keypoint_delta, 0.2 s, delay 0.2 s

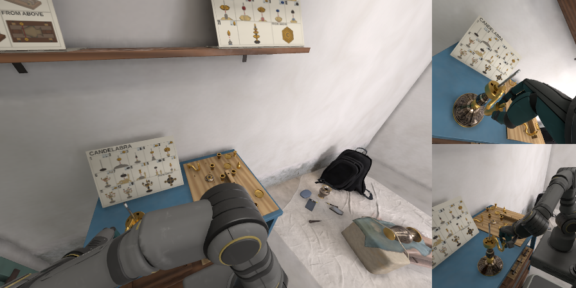R -279 467 154, -1 99 13, 5 -13 99, 6, tips 15 25 104, 15 51 105, 5 37 53. Base. Camera 708, 0 59 81, 100 0 0

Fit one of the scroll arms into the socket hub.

R500504500501498506500500494t503524490i502478489m500500500
